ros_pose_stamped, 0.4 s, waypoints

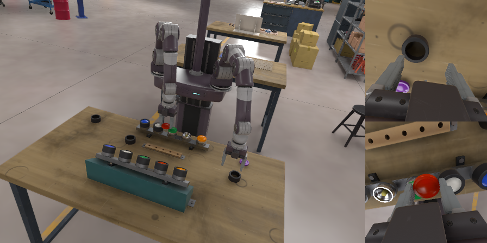R 315 -33 963, 0 -1 -100, 0 -100 1, 50. L 436 375 918, 0 -1 -100, 0 -100 1, 82. Base. Camera 1458 393 1752, -82 -24 -53, -34 94 10
right_pose: {position: {x: 0.3152, y: -0.0331, z: 0.9630}, orientation: {x: 1.000, y: -0.001, z: 0.000, w: 0.006}}
right_gripper: {position: 0.0499}
left_pose: {position: {x: 0.4358, y: 0.3754, z: 0.9182}, orientation: {x: 1.000, y: 0.001, z: 0.001, w: 0.003}}
left_gripper: {position: 0.0822}
base: {forward: 0.0000, left: 0.0000, turn_left: 0.000}

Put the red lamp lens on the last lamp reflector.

right_pose: {position: {x: 0.3209, y: 0.0632, z: 0.9559}, orientation: {x: 1.000, y: -0.001, z: -0.001, w: 0.000}}
right_gripper: {position: 0.0401}
left_pose: {position: {x: 0.4490, y: 0.4025, z: 0.9046}, orientation: {x: 1.000, y: 0.001, z: 0.002, w: -0.002}}
base: {forward: 0.0001, left: 0.0000, turn_left: 0.000}
